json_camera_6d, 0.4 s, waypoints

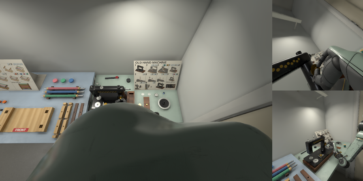R -128 70 922, -1 -88 47, 89 -22 -40, 0, tips 23 41 129, 24 68 131, 8 54 76, -13 52 68. Base. Camera 982, 0 -47 -89
{"arm": {"position": [-0.128, 0.070, 0.922], "rotation": [-0.452, -0.412, -0.791, 0.892, -0.217, -0.397], "gripper": 0.000, "thumb": [0.023, 0.041, 0.129], "index": [0.024, 0.068, 0.131], "middle": [0.008, 0.054, 0.076], "ring": [-0.013, 0.052, 0.068]}, "base": [0.000, 0.000, 0.000]}

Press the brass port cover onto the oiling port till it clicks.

{"arm": {"position": [-0.128, 0.069, 0.923], "rotation": [-0.452, -0.412, -0.791, 0.892, -0.218, -0.396], "gripper": 0.000, "thumb": [0.023, 0.049, 0.125], "index": [0.025, 0.061, 0.128], "middle": [0.008, 0.054, 0.076], "ring": [-0.013, 0.051, 0.068]}, "base": [0.000, 0.000, 0.000]}
